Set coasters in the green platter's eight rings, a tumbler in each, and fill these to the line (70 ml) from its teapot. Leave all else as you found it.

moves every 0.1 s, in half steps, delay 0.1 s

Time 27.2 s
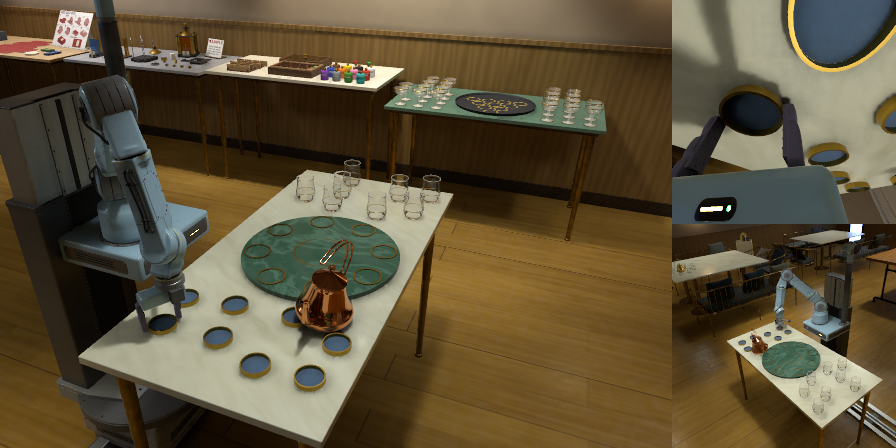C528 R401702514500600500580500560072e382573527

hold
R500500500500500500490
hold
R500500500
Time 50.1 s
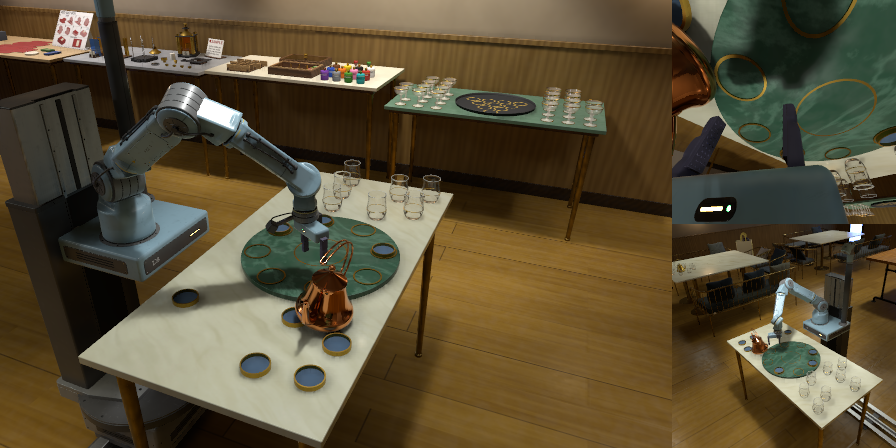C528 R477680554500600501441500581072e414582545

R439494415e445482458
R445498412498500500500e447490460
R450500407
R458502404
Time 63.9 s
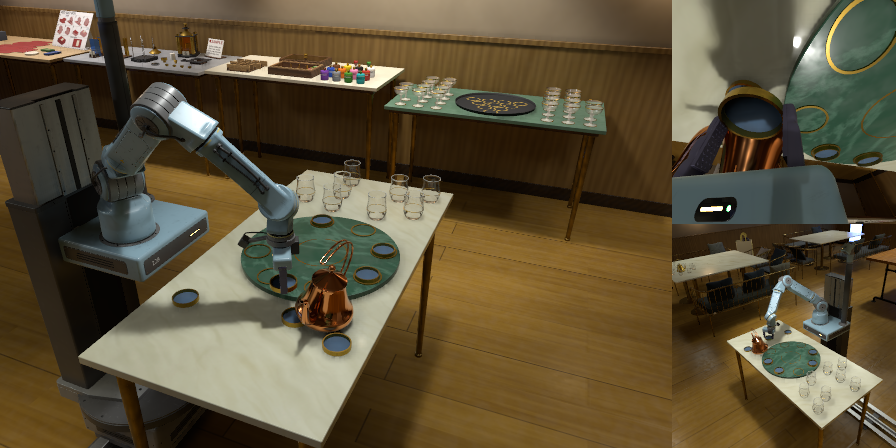C528 R466684535500600500488500599066e405579537

R542500596
R546502595e544508543
R546504593
R548506593
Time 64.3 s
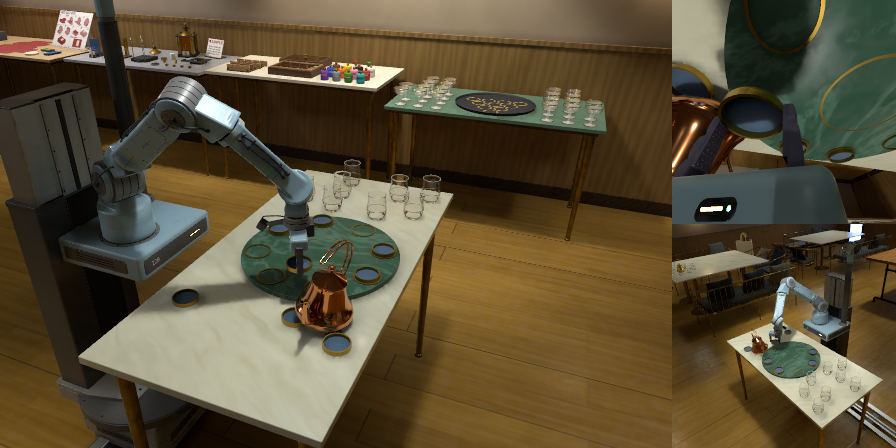C528 R475684556500600500488500599066e414579548

R550506595
R550508593
R552508592
R553508590
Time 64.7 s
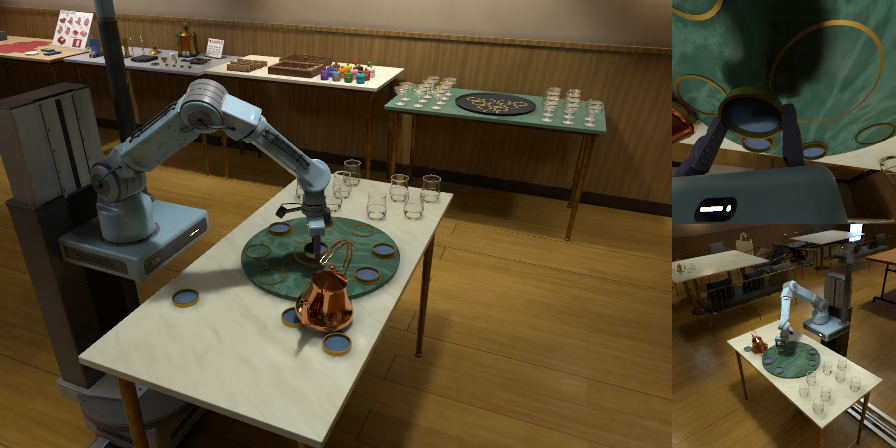C528 R486685576500600500488500599066e425583559

R553508588e543536551
R553510586
R555510586
R557510590
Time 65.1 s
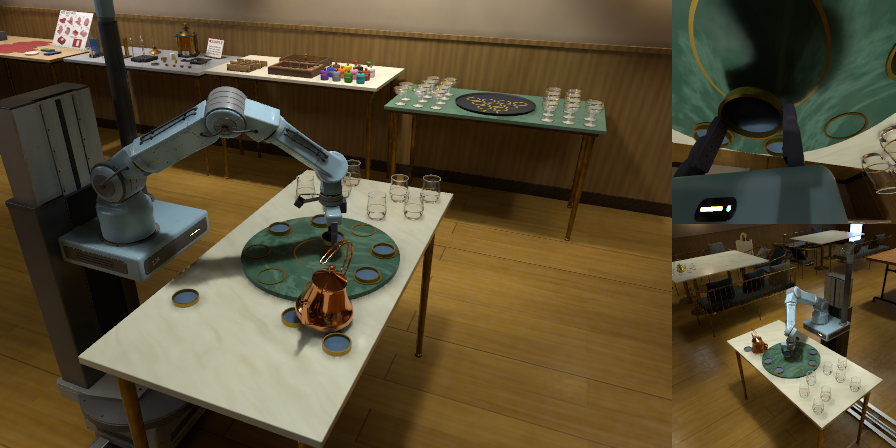C528 R497687595500600500488500599066e434591571

R557512588
R557512586
R554510582
R552510578
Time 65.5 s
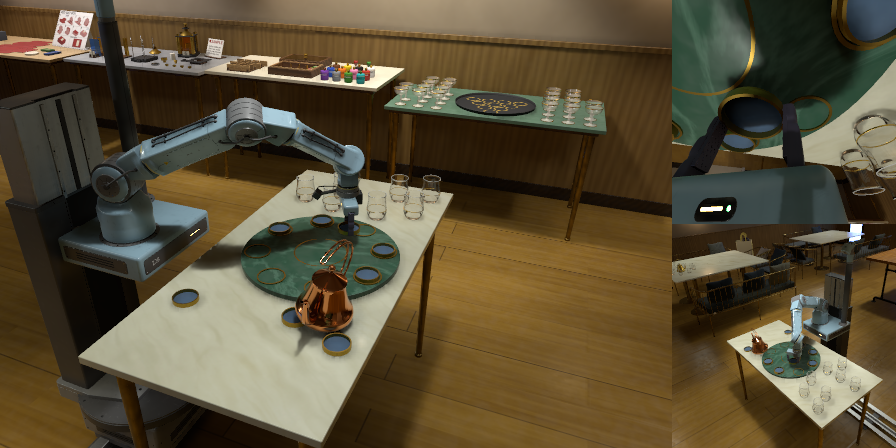C528 R510690614500600500488500599066e443602587

R540508560
R527506541
R515502520
hold
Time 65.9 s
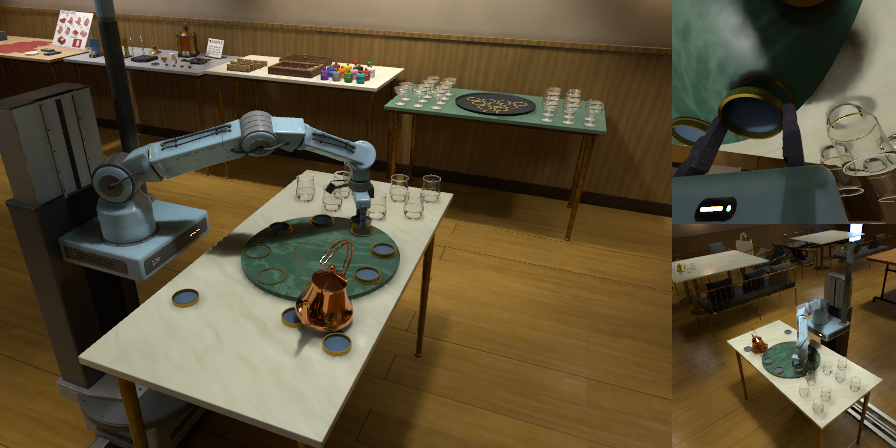C528 R519692628500600500488500599066e447614600

hold
hold
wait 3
R500500498
hold
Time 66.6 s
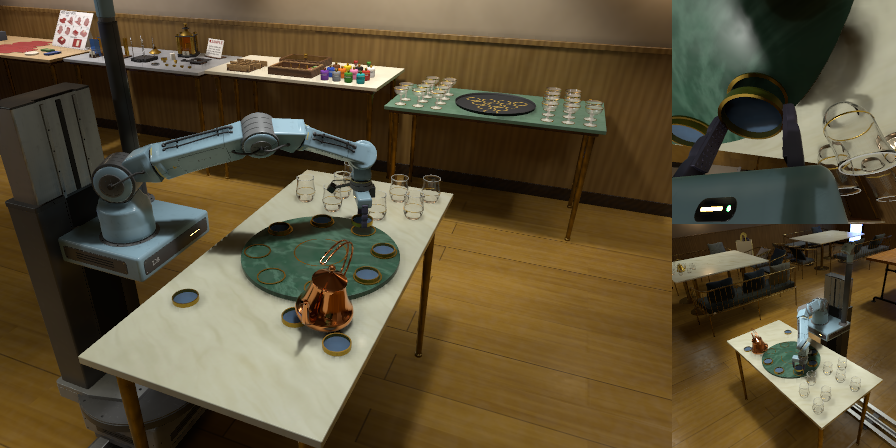C528 R519692629500600500488500599066e447615601

hold
hold
R504518500
R506534497
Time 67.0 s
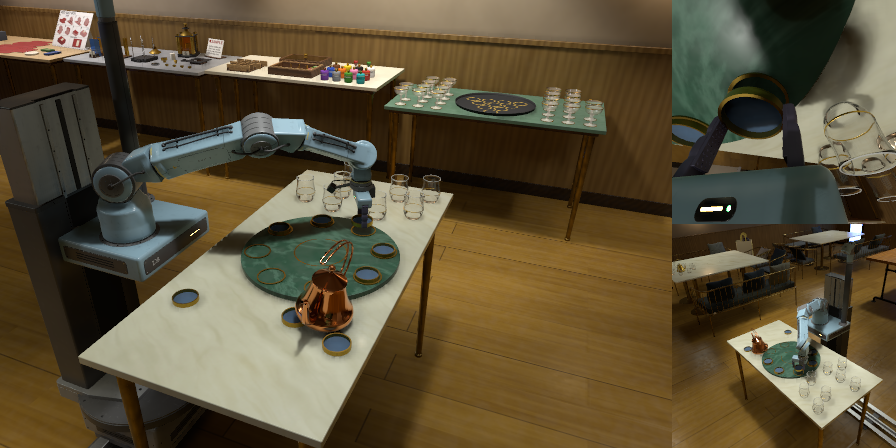C528 R519692628500600500488500599066e447615600

R504536498
R502522500500500500510
R500512502
R500504504
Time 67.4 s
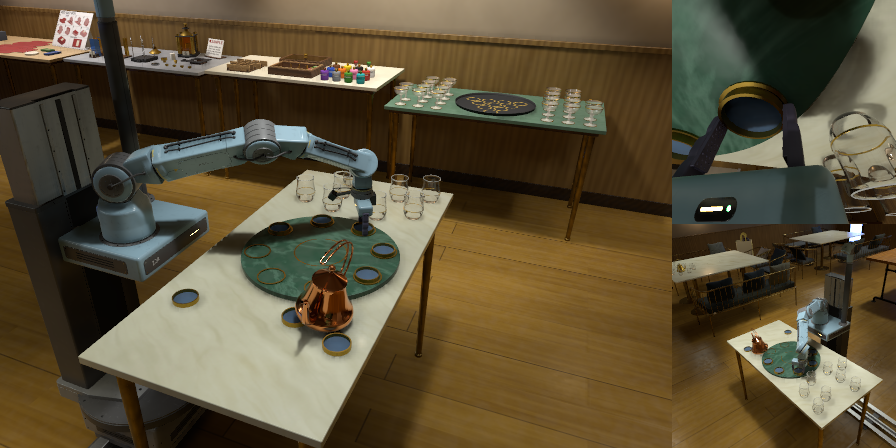C528 R520699628500600500488500599070e449619601

hold
R500496502
R500480500
R500458500e495478493
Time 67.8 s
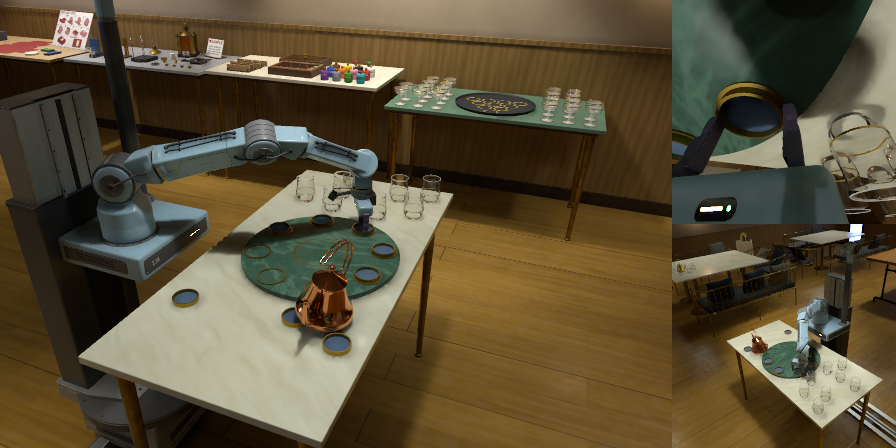C528 R520698629500600500488500599072e449620601

R498438500
R498430498
R500440500
R502456500
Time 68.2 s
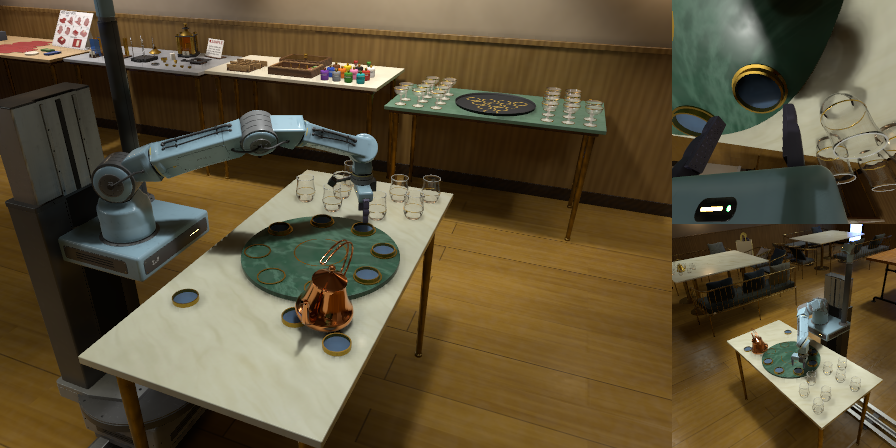C528 R520685628500600500488500599072e447613600

R500478500
hold
hold
hold
B500499500
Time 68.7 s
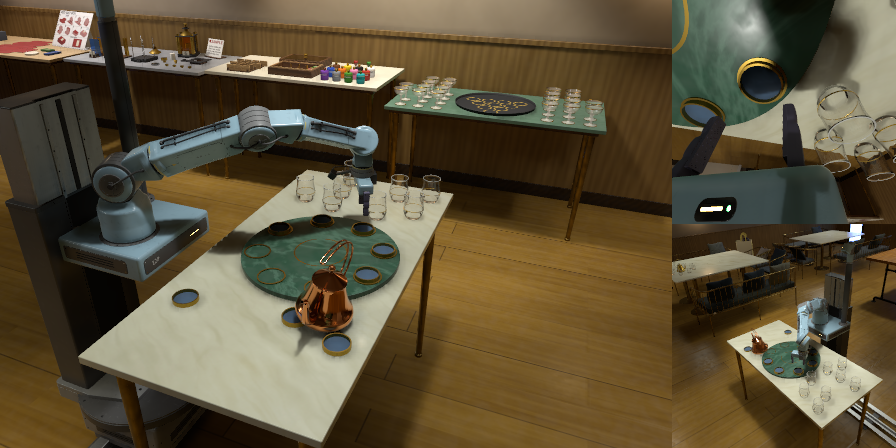C528 R520681628500600500488500599072e446610601

B500494500
B500485500
B500473500
B500463500
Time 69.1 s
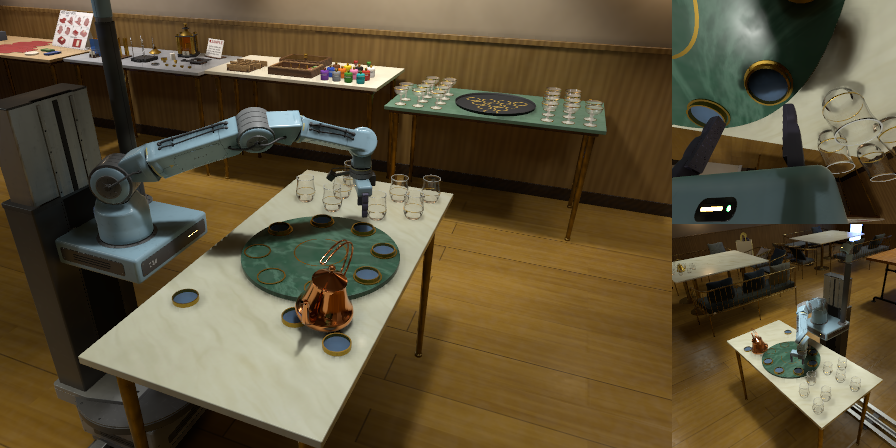C528 R518681625500600500488500599072e445610598

B500454500
B500447501
B500441501
B500437500
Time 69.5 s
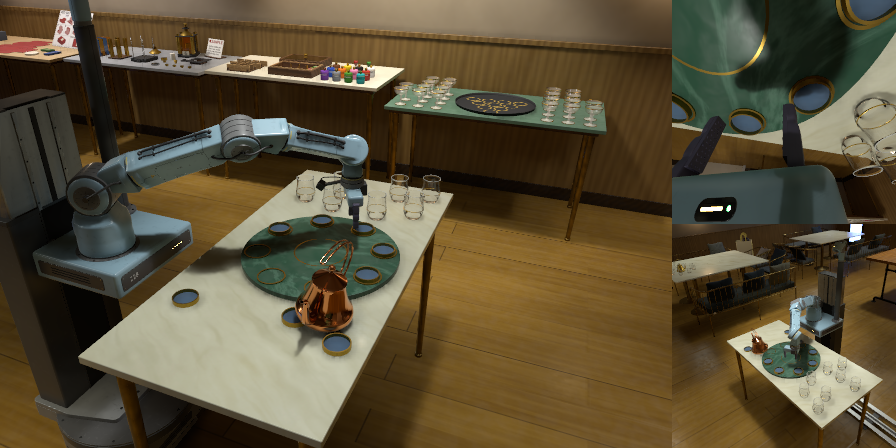C528 R510681606500600500488500599072e437610581

B500436500
B500436501
B500438501
B500442500
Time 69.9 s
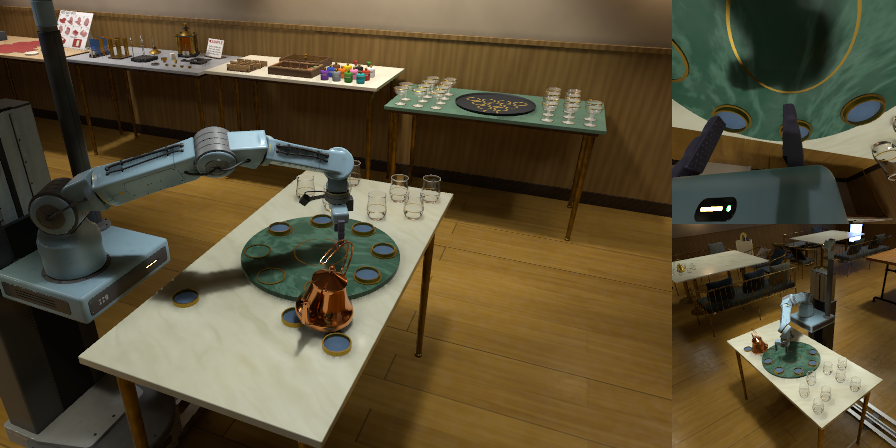C528 R499681581500600500488500599072e427610556

B500448500
B500456500
B500464500
B500473500
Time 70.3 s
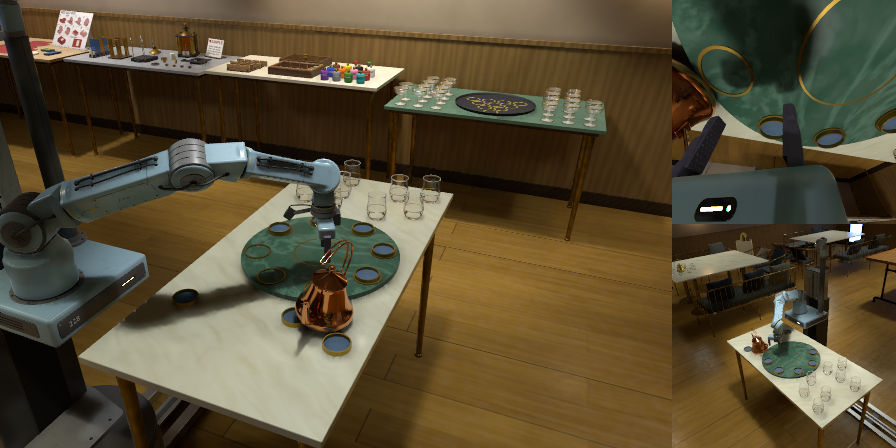C528 R490681560500600500488500599072e417610534

B500484500
hold
hold
R499486494494496497500 B500500500
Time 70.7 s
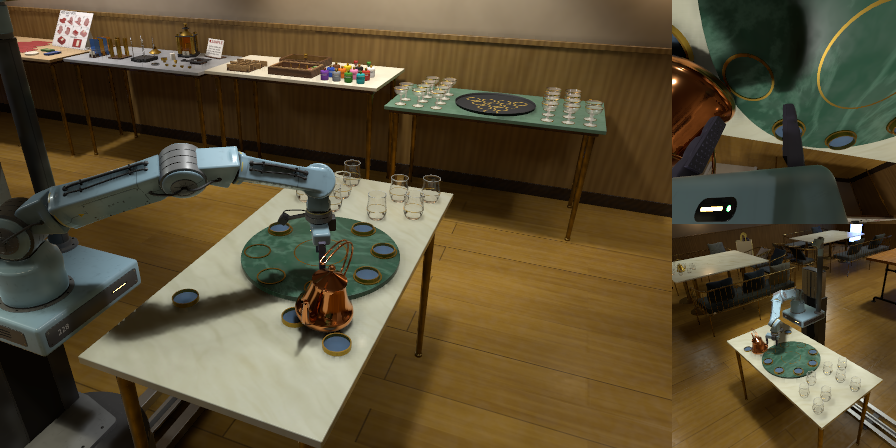C528 R488681555500600500488500599072e414610527

R496470486487494492500
R496464480480490484500
R495474476475486481500
R495478472473484479500
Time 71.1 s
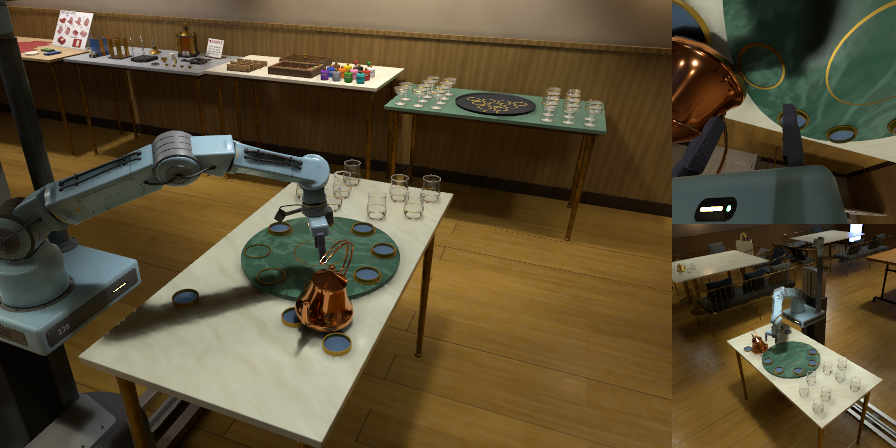C528 R488675552508599489483512598072e412603528

R495480472471486479500
R495482472471486479500
R495484472471486479500
R494482470471484479500
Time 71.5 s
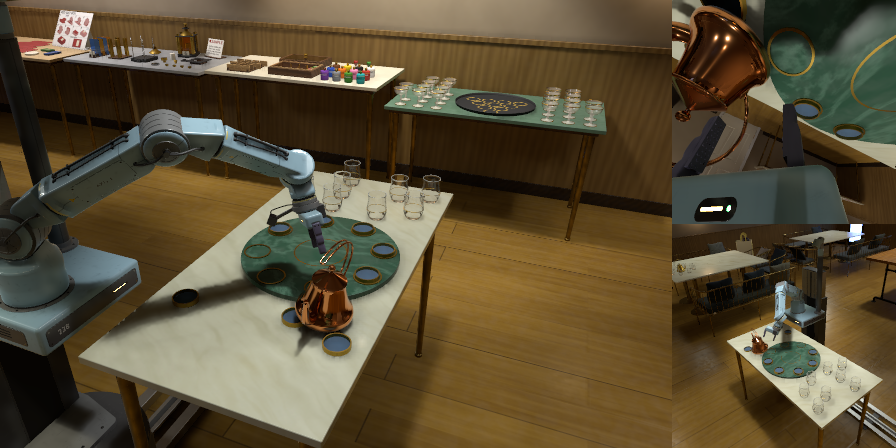C528 R486671545526592471476535590072e406592530

R497482472471484479500
R498482470471486479500
R498482470471486479500
R498480470471484479500e480476519
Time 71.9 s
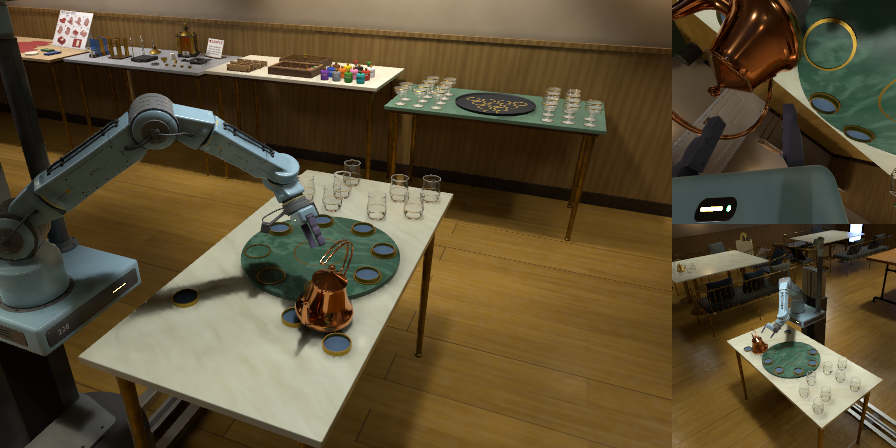C528 R486667539543579456473558577072e401584534

R498480468471484479500
R500480468471486479500
R500480470471486479500
R502478469471486479500
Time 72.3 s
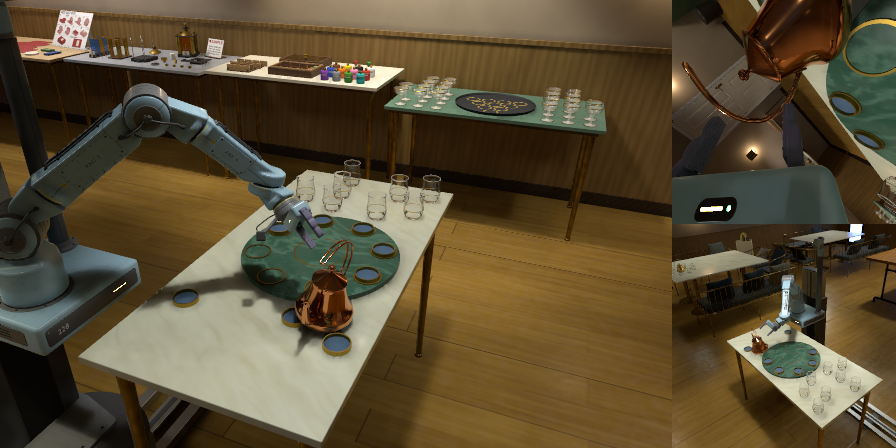C528 R486663532560560447476576560072e396580539

R504476467471484479495
R506478467473484479500
R506478465471486479472
R508478467471486479500
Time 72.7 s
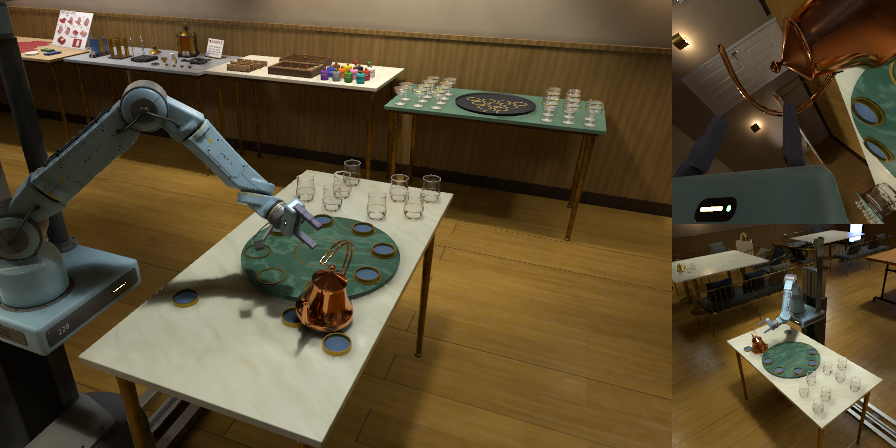C528 R486658525574539445483590540065e394578543

R508478471473486481472
R507482475480490484500
R506488483487492490500
R503494494493496495500
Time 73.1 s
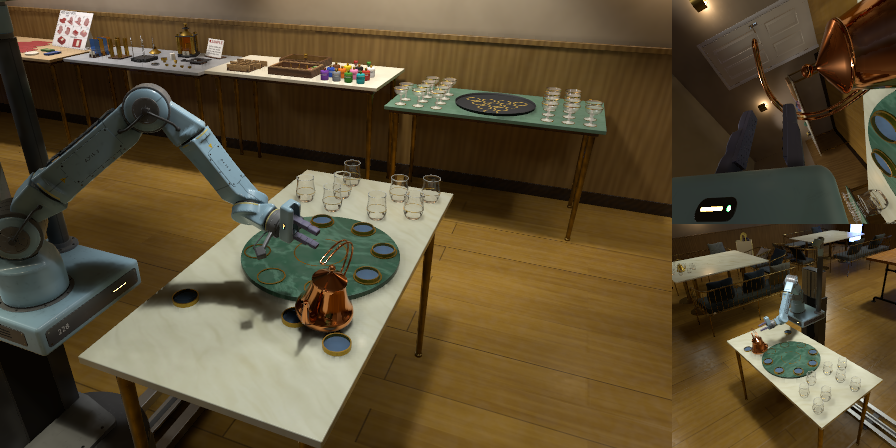C528 R488654519582519446492597522032e395580546

hold
R500500500
hold
R502500498
R516500486498500500500
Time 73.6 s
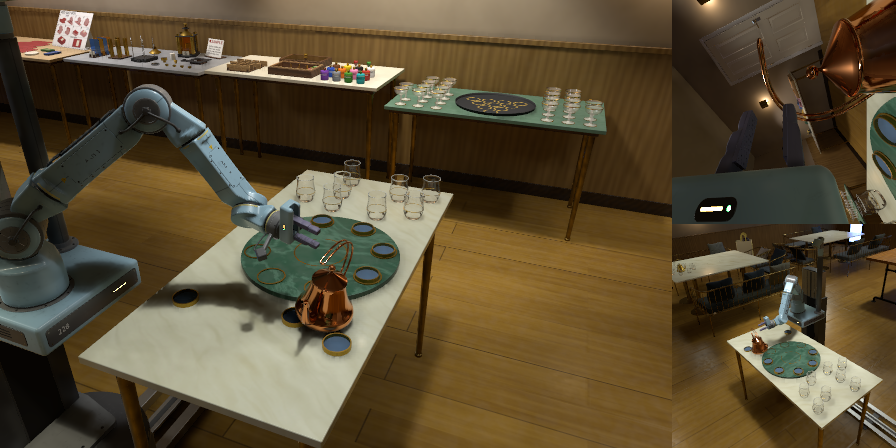C528 R488653519583517447493598520032e395581546

R533500472496502500500
R548504462
R554504461
R544500468
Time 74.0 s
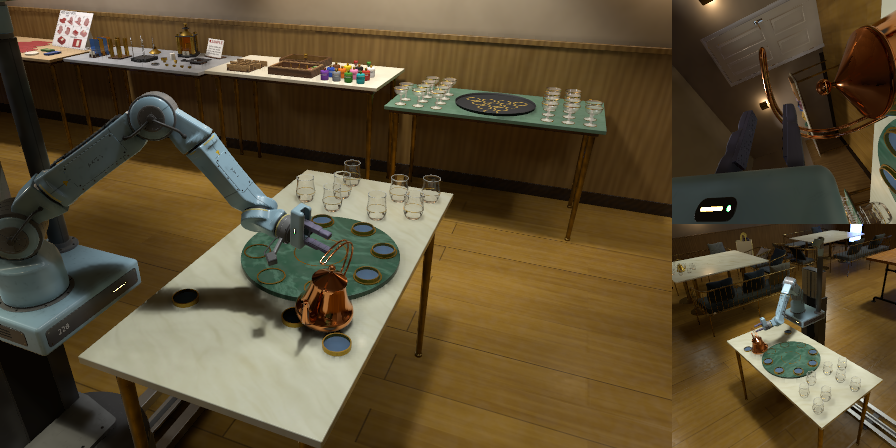C528 R496653513583516446493598519032e398584543

R532492478
R515492490500500500500
hold
hold
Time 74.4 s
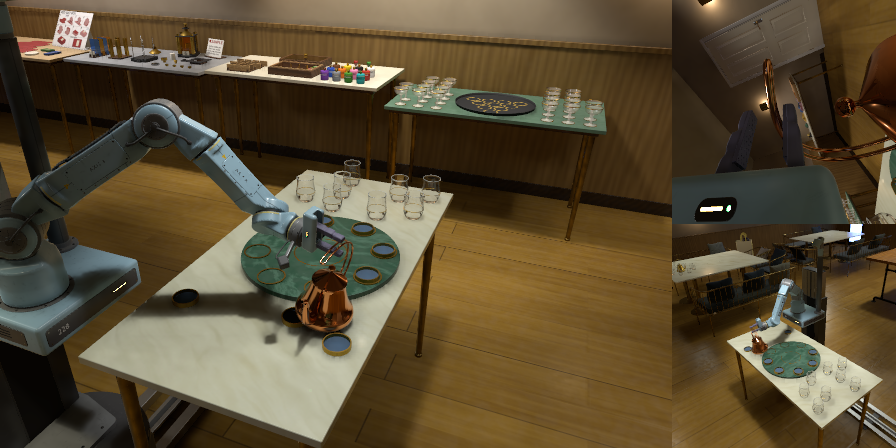C528 R502653508582517446493598519032e401587539

R498498500500500500468
hold
R500500500
hold
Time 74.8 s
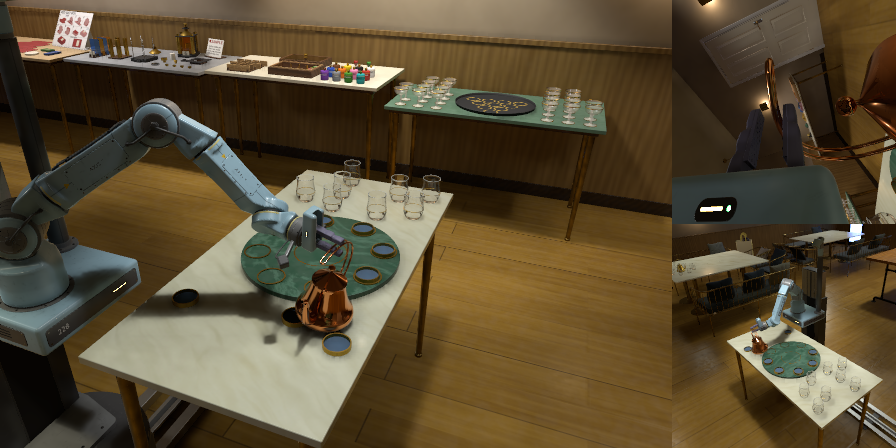C528 R502652508582517446493598519017e401587539

hold
hold
hold
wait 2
R496500502500500498500
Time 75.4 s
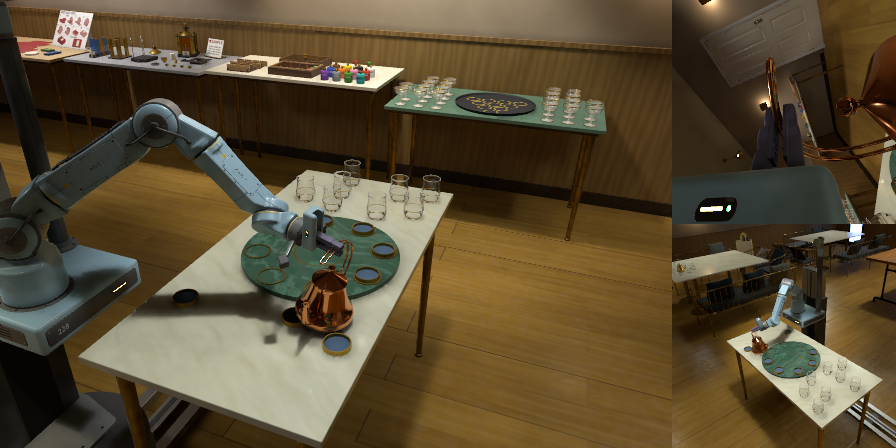C528 R502652508582516446493598518006e401587539

R493498505500500496500
R485492510497500492500
R479486513495500489500
R476482515492500487500
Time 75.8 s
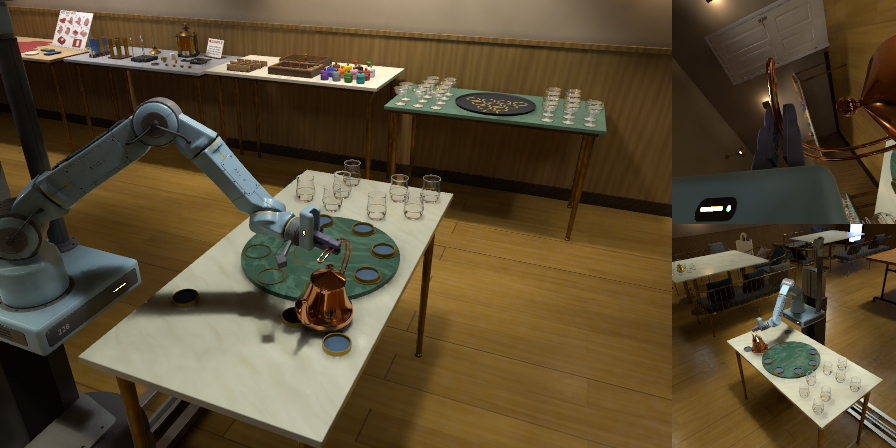C528 R500651510583512446497599516006e401587541

R478480515494500487500
R481480512496500486500
R485480510497502490500
R488476501498504496500
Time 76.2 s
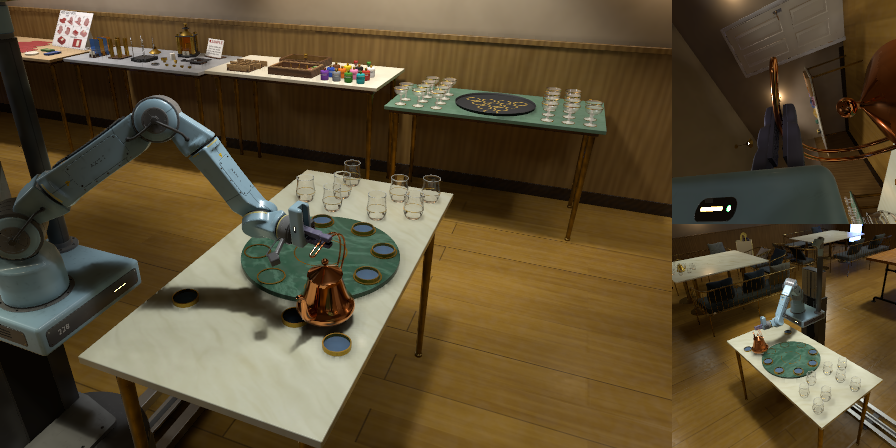C528 R495649513584501445505599511006e399586545

R485468496500506498500
R475462491500514498500
R465464490500522498500
R452468486500528500500
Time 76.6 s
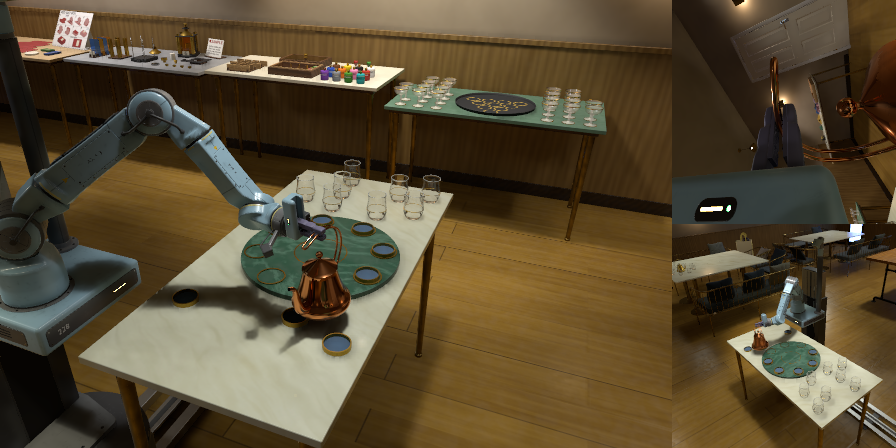C528 R491643512579500439507599509006e396583547

R443468481500532498500
R435468478500536498500
R433468480502538500500
R433470480502538500500
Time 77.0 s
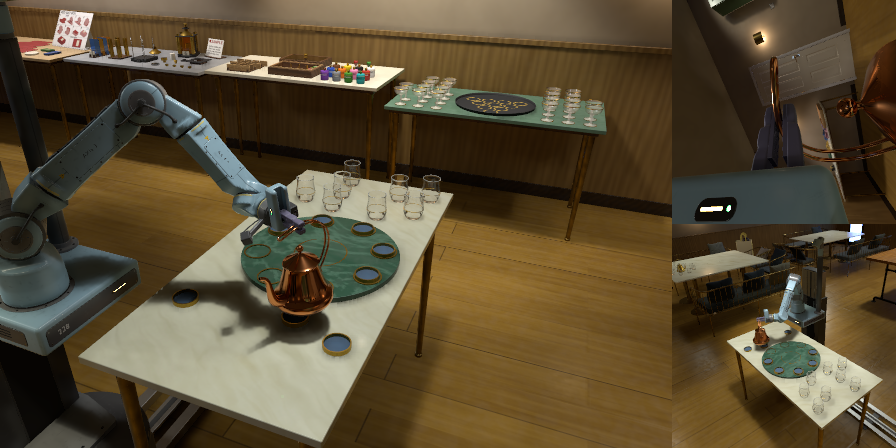C528 R478637508562500421509599507006e391578550

R433472478500538498500
R437478480500536498500
R441484481500534498500
R447488482500532498500
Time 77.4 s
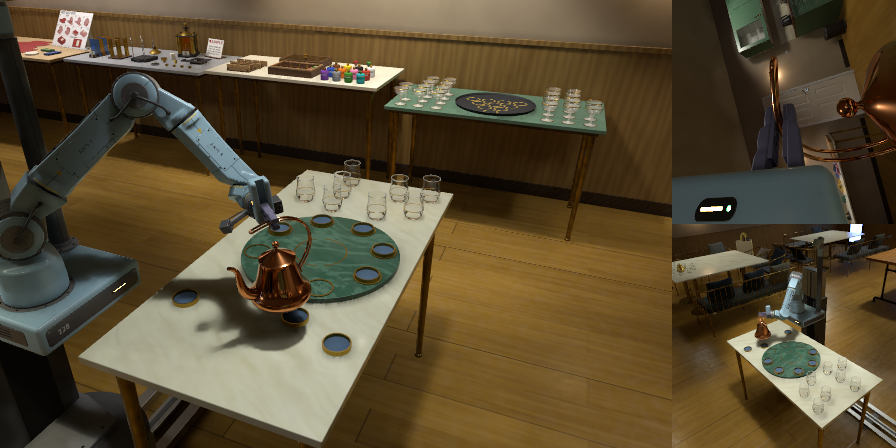C528 R465632503538500408511599505006e387575553

R451494482500528498500
R450506484500530500500
R444516485500532500500
R438526485500534498500
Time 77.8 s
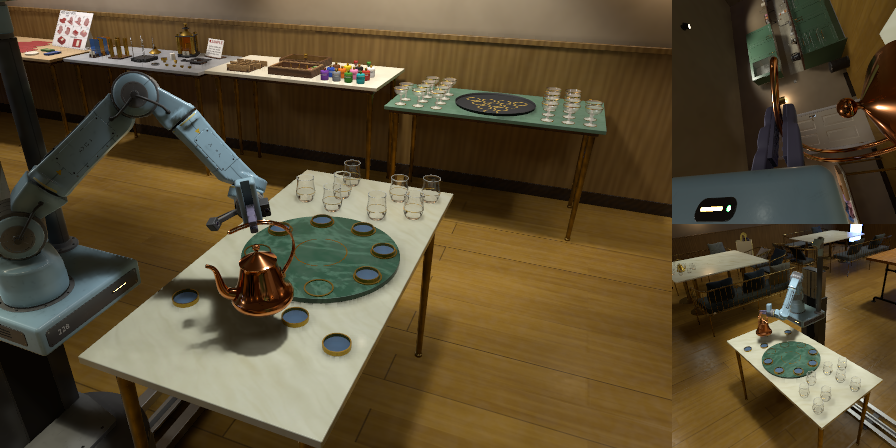C528 R452634500513500401512599502006e387576554

R434532484500538498500
R434536486500538500500
R436538488500536500500
R444534491500530500500
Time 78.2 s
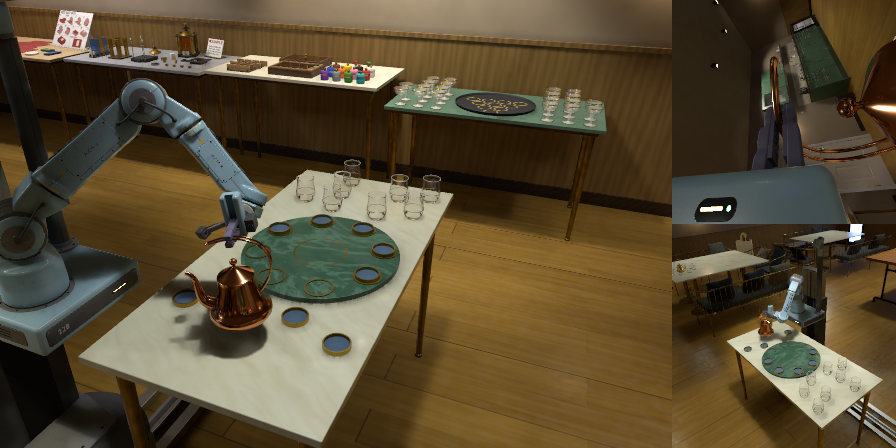C528 R439641497489500401512599499006e390579555

R453528492500526500500
R465520494500520500500
R475512495500514498500
R488504497
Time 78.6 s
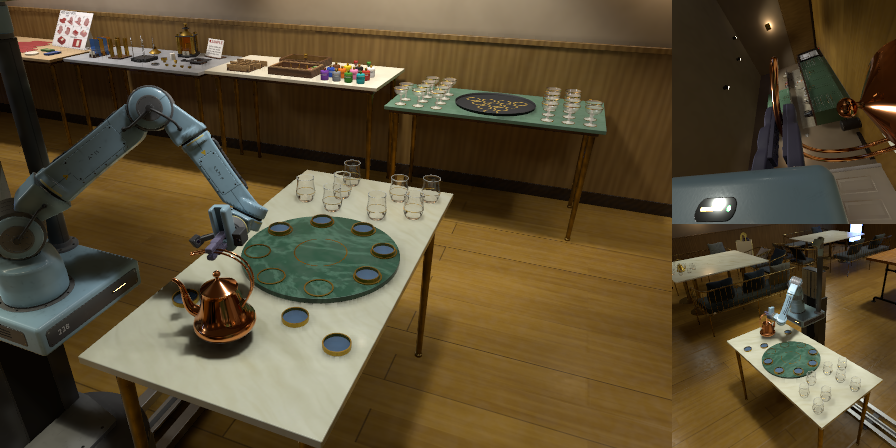C528 R430647496472500404511599497006e393583555

hold
R500496502498500500500
hold
hold
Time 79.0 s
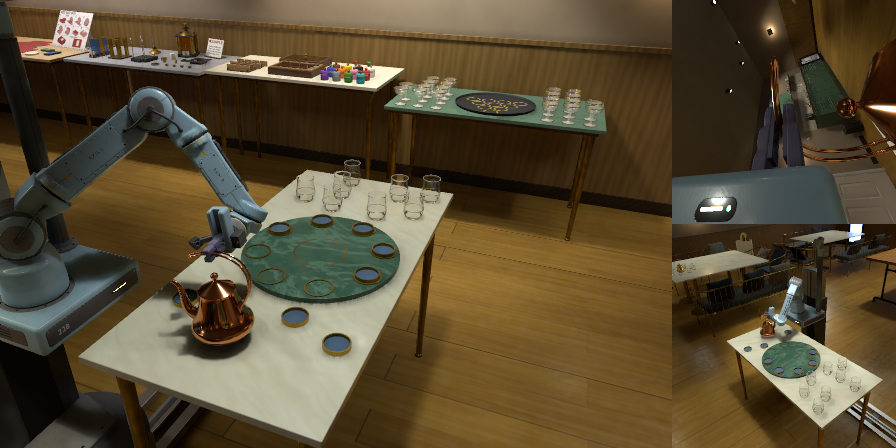C528 R429648495470500405512599496006e394584555

R498512498499502504500
R496526499499502508500
R498528500
R498522500500500502510
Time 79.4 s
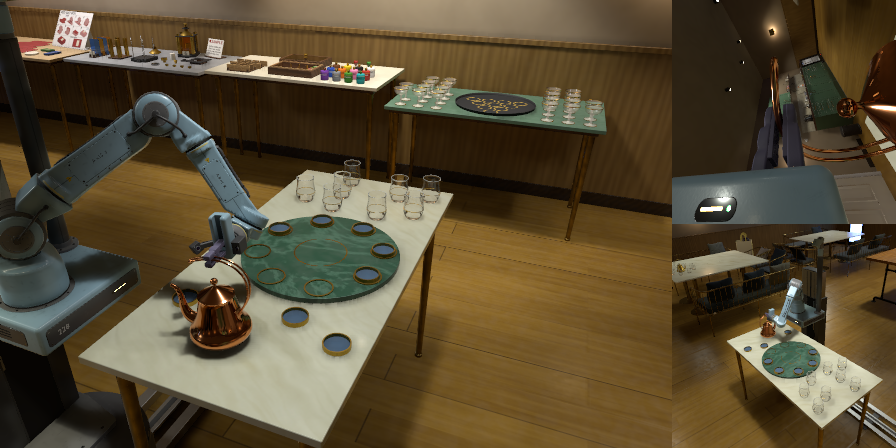C528 R429652495469498405508600496006e396587555

R500512500500500502503
R498510502500502504510
R496510502500502504500
R497512504502500504519
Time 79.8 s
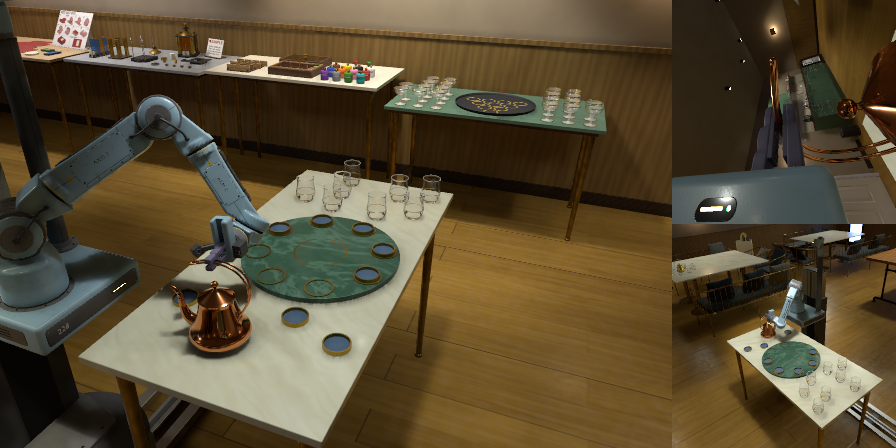C528 R430653495469497405507600495006e397589556

R497512504502500504500
R496508502502500504524
R498502500502500504500
R500502500503500506500
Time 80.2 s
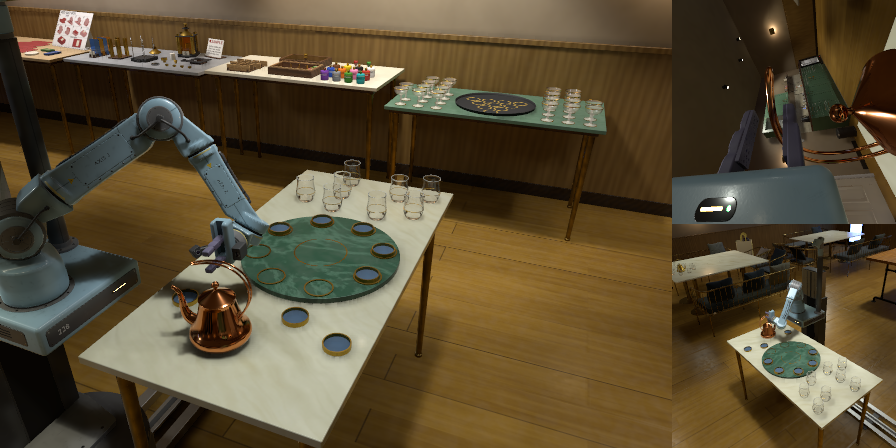C528 R429654495469498405504600496032e398590556

R502502502503500508500
R500502502503500510500
R500502504503500510500
R502502504503502510500
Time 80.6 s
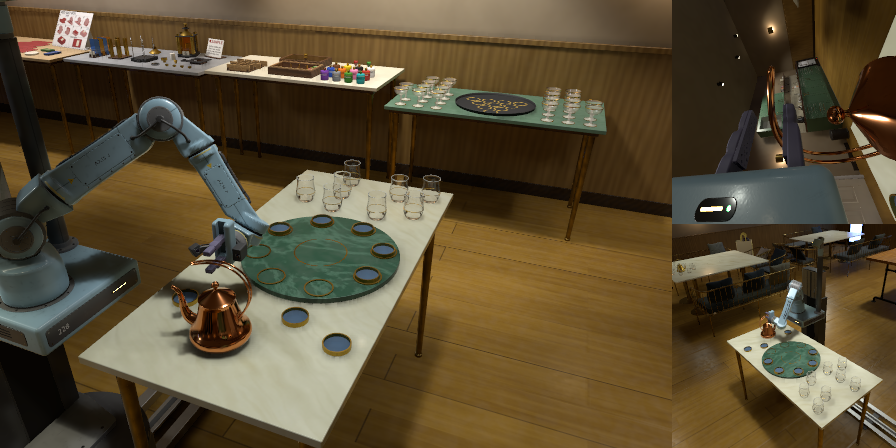C528 R429655496469498405498600498032e398590556

R502502504503502510500
R501502506503500508500
R507502523
R513500543500500502500
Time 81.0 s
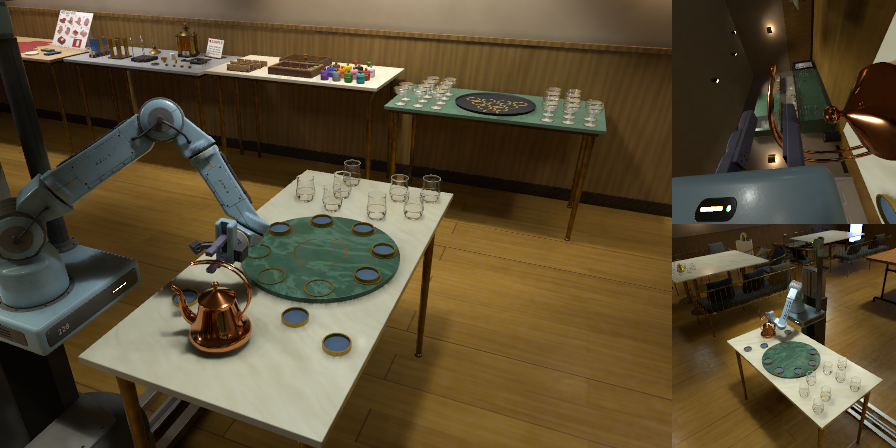C528 R430655497469498405492600501032e398591556

R520494562
R522482568e488506532
R513454537
R500432496
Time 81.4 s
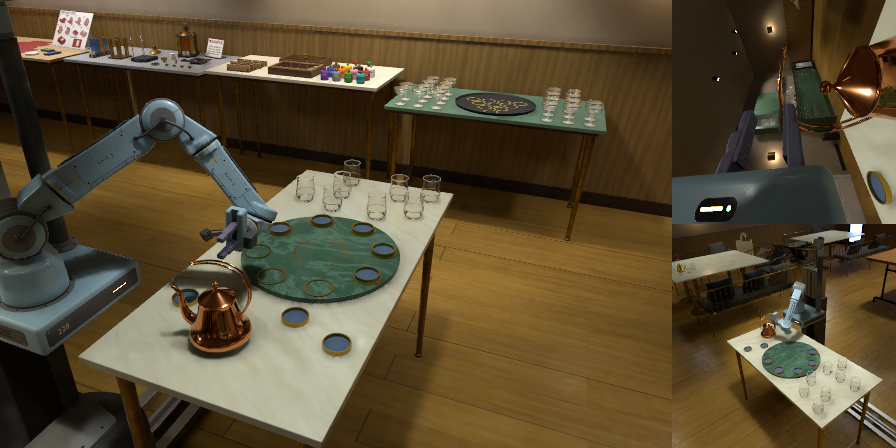C528 R434652510469498405491600501032e396593563

R491436479
R494456485
R499478492
hold
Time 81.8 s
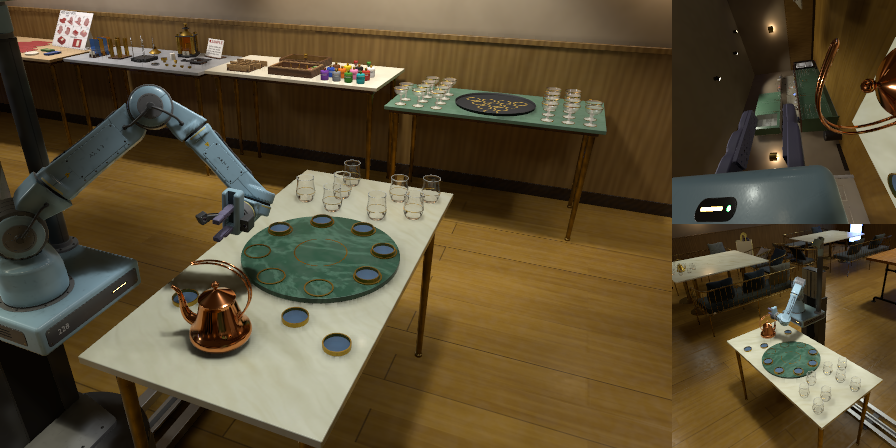C528 R433641507469498405492600501032e391585562

R500500500
hold
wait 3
R500500502
hold
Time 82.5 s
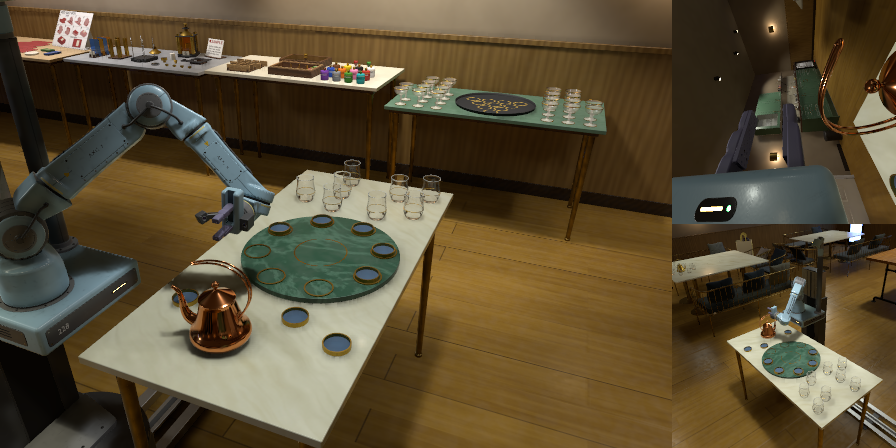C528 R433640507469498405491600501032e391584562

hold
hold
B500497500
B500490500
B500485500
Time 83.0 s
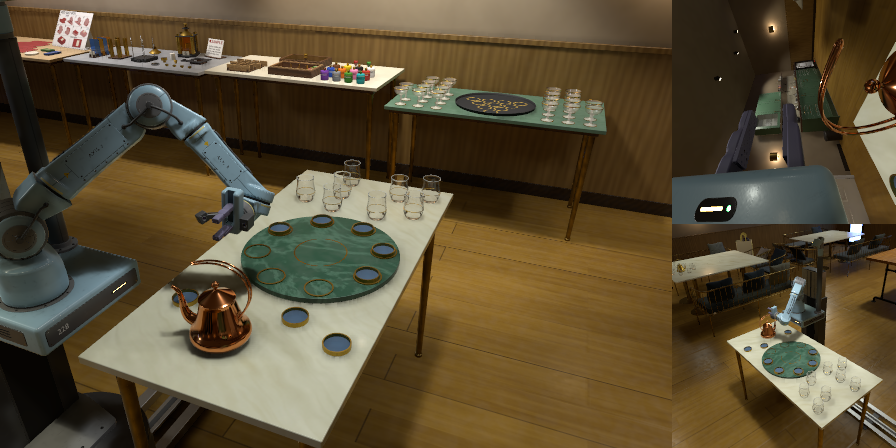C528 R432641506469498405491600501032e391584561

B500488500
hold
hold
hold
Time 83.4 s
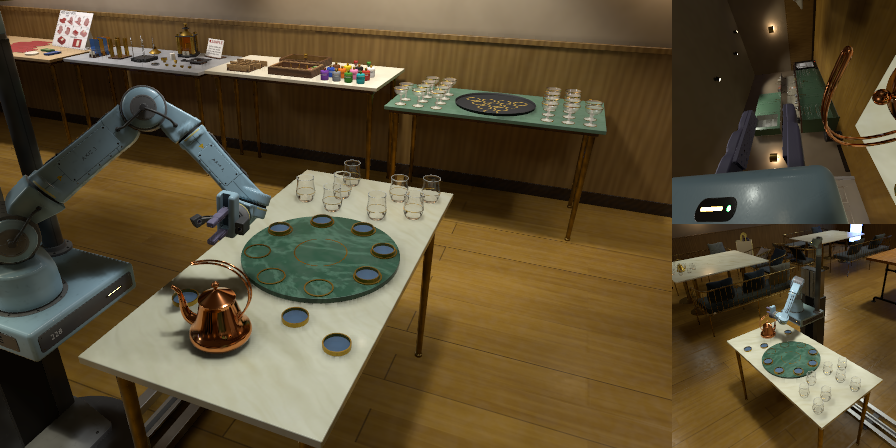C528 R431640502469498405491600501032e389584557

hold
hold
R500482500500500500508
R500460500500500500522
R500438500
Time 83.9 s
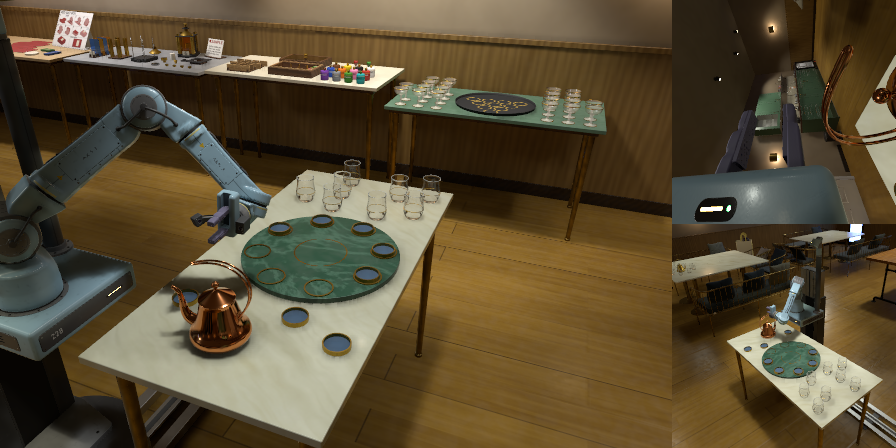C528 R431639502469498405491600501034e388583557

R500426500500500500521
R498422500
R500428500500500500512
R502444500
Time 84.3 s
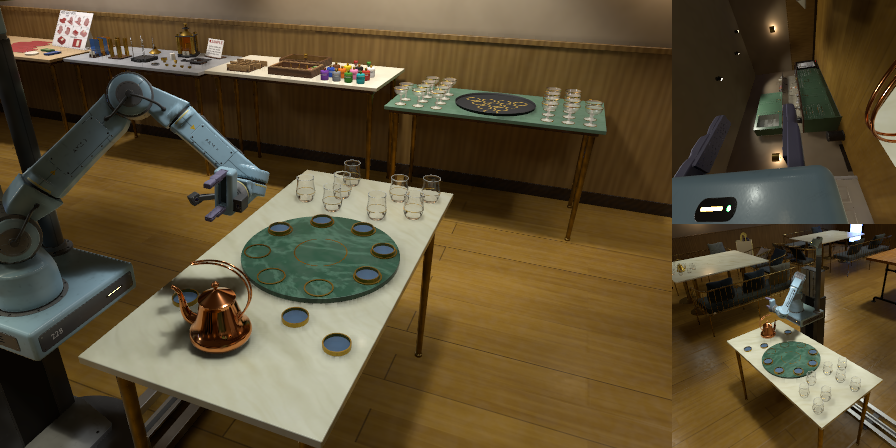C528 R431624503469498405492600501066e382576557

R500462500
R500480500
hold
hold
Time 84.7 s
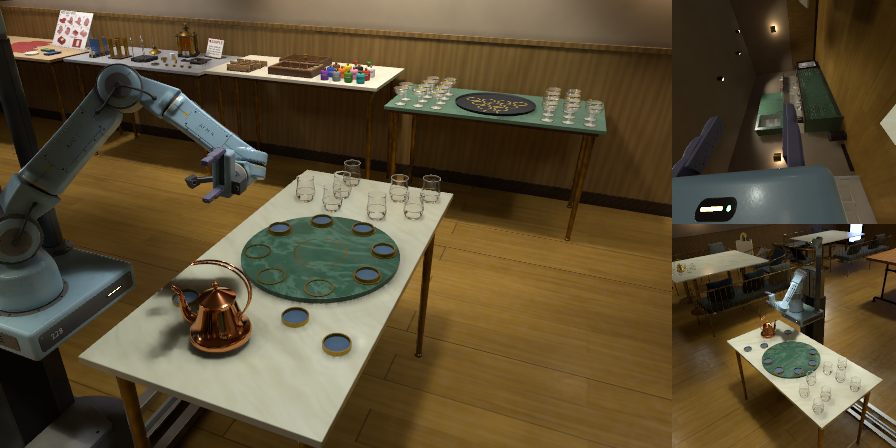C528 R431615502469499405492600501072e378572557

hold
hold
R502504500500500502500
R506510499507500505500
R516522496513502508500
